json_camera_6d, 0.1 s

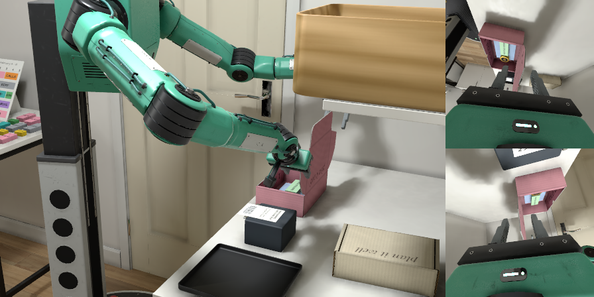R 209 65 1501, 33 40 85, -89 -17 43, 50. L 376 -83 1799, -27 94 -20, 90 17 -41, 50. Base. Camera 749, 1 -94 -34
{"right": {"position": [0.209, 0.065, 1.501], "rotation": [-0.320, 0.898, -0.302, -0.887, -0.172, 0.428], "gripper": 0.050}, "left": {"position": [0.376, -0.083, 1.799], "rotation": [0.353, 0.286, 0.891, 0.897, 0.167, -0.409], "gripper": 0.050}, "base": [0.000, 0.000, 0.000]}

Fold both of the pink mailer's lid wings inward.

{"right": {"position": [0.211, 0.067, 1.507], "rotation": [-0.320, 0.898, -0.303, -0.887, -0.172, 0.428], "gripper": 0.050}, "left": {"position": [0.375, -0.077, 1.798], "rotation": [0.358, 0.289, 0.888, 0.895, 0.165, -0.414], "gripper": 0.050}, "base": [0.000, 0.000, 0.000]}
